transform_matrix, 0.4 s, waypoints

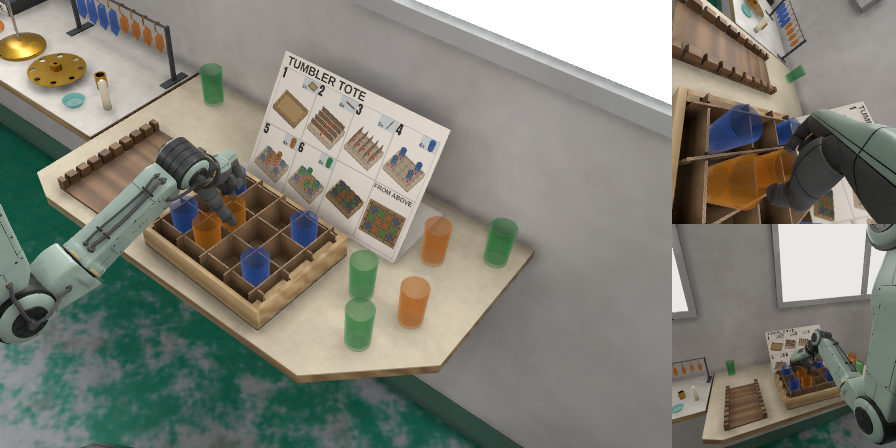R 546 8 107, 24 -25 -94, 73 69 1, 32, tips 19 20 149, 19 90 150, 8 54 76, -13 52 68. Base. Camera -168 -810 1160, 55 43 -72, 64 -77 3
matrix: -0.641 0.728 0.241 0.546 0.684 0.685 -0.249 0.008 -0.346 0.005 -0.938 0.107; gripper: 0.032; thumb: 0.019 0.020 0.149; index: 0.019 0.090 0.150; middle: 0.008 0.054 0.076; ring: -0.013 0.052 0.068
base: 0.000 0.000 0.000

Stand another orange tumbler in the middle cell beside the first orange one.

matrix: -0.643 0.728 0.239 0.546 0.684 0.685 -0.249 0.007 -0.345 0.003 -0.939 0.110; gripper: 0.034; thumb: 0.019 0.019 0.149; index: 0.019 0.092 0.150; middle: 0.008 0.053 0.077
